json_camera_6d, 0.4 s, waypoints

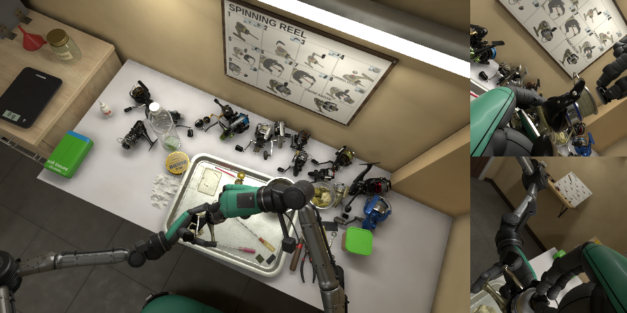R -28 145 773, -32 31 90, -95 -8 -31, 8, tips 15 36 123, 23 57 124, 6 60 125, -10 43 56, -22 41 51. L -56 198 852, 99 16 0, -15 92 -35, 75, tips 15 -1 125, 23 -94 125, 6 -88 125, -10 -43 55, -22 -42 51. Base. Camera 1039, 0 -36 -93
{"right": {"position": [-0.028, 0.145, 0.773], "rotation": [0.027, 0.948, -0.316, -0.946, -0.078, -0.315], "gripper": 0.008, "thumb": [0.015, 0.036, 0.123], "index": [0.023, 0.057, 0.124], "middle": [0.006, 0.060, 0.125], "ring": [-0.010, 0.043, 0.056], "little": [-0.022, 0.041, 0.051]}, "left": {"position": [-0.056, 0.198, 0.852], "rotation": [0.053, -0.346, -0.937, -0.153, 0.924, -0.350], "gripper": 0.075, "thumb": [0.015, -0.001, 0.125], "index": [0.023, -0.094, 0.125], "middle": [0.006, -0.088, 0.125], "ring": [-0.010, -0.043, 0.055], "little": [-0.022, -0.042, 0.051]}, "base": [0.000, 0.000, 0.000]}

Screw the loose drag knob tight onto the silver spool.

{"right": {"position": [-0.032, 0.147, 0.778], "rotation": [0.034, 0.946, -0.323, -0.939, -0.080, -0.334], "gripper": 0.000, "thumb": [0.016, 0.043, 0.121], "index": [0.023, 0.055, 0.124], "middle": [0.006, 0.056, 0.123], "ring": [-0.011, 0.043, 0.056], "little": [-0.021, 0.041, 0.051]}, "left": {"position": [-0.056, 0.198, 0.852], "rotation": [0.053, -0.344, -0.938, -0.151, 0.925, -0.348], "gripper": 0.060, "thumb": [0.018, -0.039, 0.121], "index": [0.021, -0.066, 0.124], "middle": [0.005, -0.079, 0.125], "ring": [-0.010, -0.043, 0.056], "little": [-0.021, -0.042, 0.051]}, "base": [0.000, 0.000, 0.000]}
